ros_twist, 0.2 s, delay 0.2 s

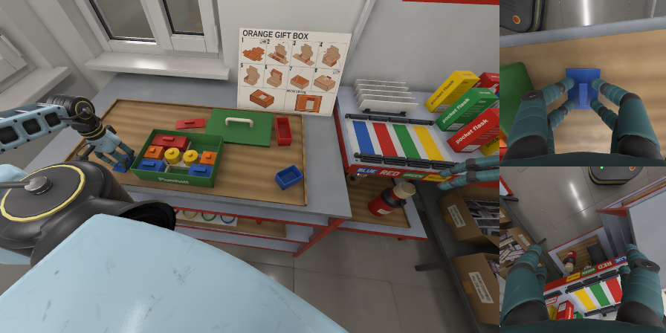R 515 -276 208, 0 0 -100, 0 100 0, 112, tips 19 -66 131, 19 66 131, -19 66 131, -19 -66 131. L 194 621 32, 0 0 -100, -32 95 0, 23, tips 18 19 131, 19 -20 131, -19 -19 131, -19 19 131. Base. Head 33 56. Camera 112 39 557, 47 30 -83, 54 -84 0

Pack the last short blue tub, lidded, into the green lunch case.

right_twist: {linear: {x: 0.000, y: 0.000, z: 0.000}, angular: {x: 0.00, y: 0.00, z: 0.00}}
right_gripper: {position: 0.112}
right_thumb: {thumb_x: 0.000, thumb_y: 0.000, thumb_z: 0.000}
right_index: {index_x: 0.000, index_y: 0.000, index_z: 0.000}
right_middle: {middle_x: 0.000, middle_y: 0.000, middle_z: 0.000}
right_ring: {ring_x: 0.000, ring_y: 0.000, ring_z: 0.000}
left_twist: {linear: {x: 0.000, y: 0.000, z: 0.000}, angular: {x: 0.00, y: 0.00, z: 0.00}}
left_gripper: {position: 0.000}
left_thumb: {thumb_x: 0.000, thumb_y: -0.022, thumb_z: 0.000}
left_index: {index_x: 0.000, index_y: 0.020, index_z: 0.000}
left_middle: {middle_x: 0.000, middle_y: 0.018, middle_z: 0.000}
left_ring: {ring_x: 0.000, ring_y: -0.019, ring_z: 0.000}
cmd_vel: {linear: {x: 0.000, y: 0.000}, angular: {z: 0.00}}
head: {pan: 0.00, tilt: 0.00}
